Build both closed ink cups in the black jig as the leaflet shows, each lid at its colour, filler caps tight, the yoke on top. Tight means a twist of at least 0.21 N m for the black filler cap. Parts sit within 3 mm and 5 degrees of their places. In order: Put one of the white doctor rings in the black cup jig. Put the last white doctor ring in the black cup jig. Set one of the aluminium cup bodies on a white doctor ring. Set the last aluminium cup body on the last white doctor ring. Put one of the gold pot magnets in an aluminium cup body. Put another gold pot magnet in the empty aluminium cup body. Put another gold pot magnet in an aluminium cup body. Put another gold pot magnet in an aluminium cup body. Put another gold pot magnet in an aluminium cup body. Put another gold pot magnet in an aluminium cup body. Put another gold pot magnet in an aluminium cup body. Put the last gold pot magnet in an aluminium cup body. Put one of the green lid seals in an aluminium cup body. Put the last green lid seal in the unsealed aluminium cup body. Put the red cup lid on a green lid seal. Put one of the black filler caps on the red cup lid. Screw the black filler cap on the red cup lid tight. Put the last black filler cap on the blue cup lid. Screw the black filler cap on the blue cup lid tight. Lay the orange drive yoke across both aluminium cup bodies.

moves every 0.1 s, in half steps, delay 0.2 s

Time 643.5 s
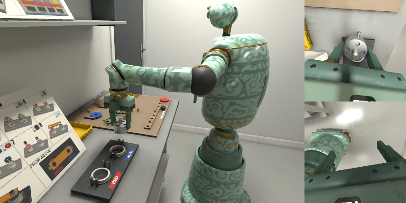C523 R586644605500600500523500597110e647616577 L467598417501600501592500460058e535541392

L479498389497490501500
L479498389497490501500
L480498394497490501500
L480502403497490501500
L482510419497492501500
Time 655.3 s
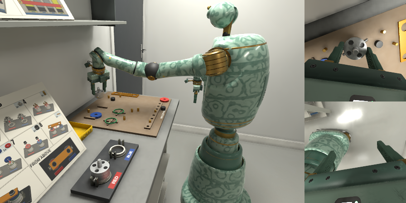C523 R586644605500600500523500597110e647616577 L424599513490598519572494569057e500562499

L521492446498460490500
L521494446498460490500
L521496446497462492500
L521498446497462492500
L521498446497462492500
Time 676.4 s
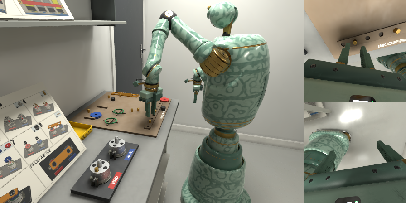C523 R586644605500600500523500597110e647616577 L498607462500600500570500572028e517500508

hold
hold
L501512498
L500526496
L500530496
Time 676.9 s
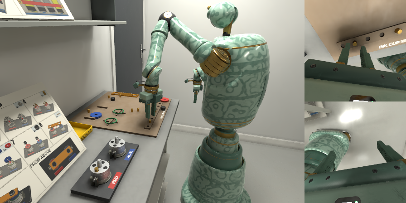C523 R586644605500600500523500597110e647616577 L498609461500600500570500571028e516501508

L501524498
L502514501
L502506501
L500502500
hold
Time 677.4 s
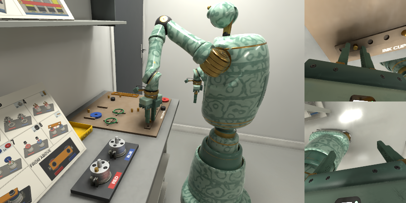C523 R586644605500600500523500597110e647616577 L498615461500600500570500571028e512506507

L500500500500500500472
hold
hold
hold
hold
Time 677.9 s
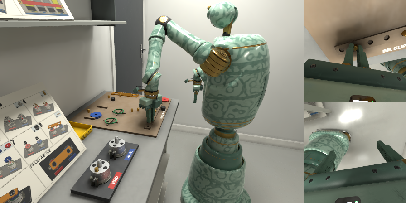C523 R586644605500600500523500597110e647616577 L498615461500600500570500571011e512506507

hold
L501482498
L501464498500504500500
L496442490500514500500
L489432474500524500500
L479434452501532498500
L468444432501536498500
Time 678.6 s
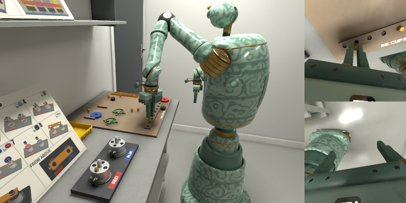C523 R586644605500600500523500597110e647616577 L497606460500600500575500567011e515502508

L459458418500538500500e467486439
L457472410500538500500e460494431
L456482408498538499500e457502426
L456488408498538499500e458510424
L454492407500538500500
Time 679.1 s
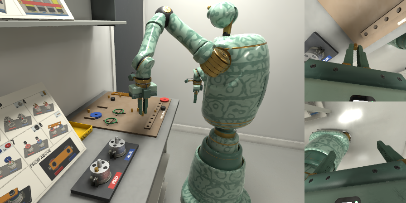C523 R586644605500600500523500597110e647616577 L488595441501600501592499539011e511496495

L454494407499538502500
L455494405499538502500
L455494405499538502500
L454496407500538500500
L456502410500536500500
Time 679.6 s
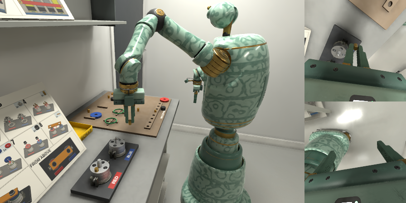C523 R586644605500600500523500597110e647616577 L476593417502600501600498506011e501500475

L462520425499534502500
L471536445499530502500e487536438
L485540470499518502500
L494536489
L497524501499502502500
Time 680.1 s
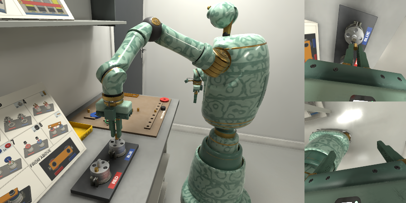C523 R586644605500600500523500597110e647616577 L466597398503600501597498476011e496509455

L499514502
hold
hold
hold
L497500503499500502500
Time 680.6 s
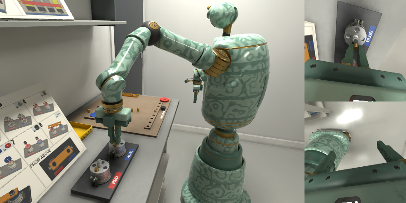C523 R586644605500600500523500597110e647616577 L466602397502600501597498474011e495512453

L494500504
L495502502499500502500
L497504501
L500506500
L502510501
L502512501
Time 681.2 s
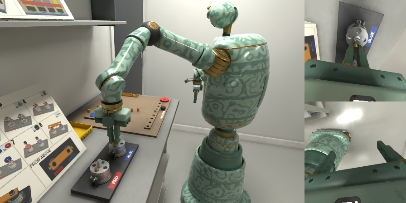C523 R586644605500600500523500597110e647616577 L465602398501600500597499474011e494512453

L501512498
L501508498
hold
hold
L500502500500500500512
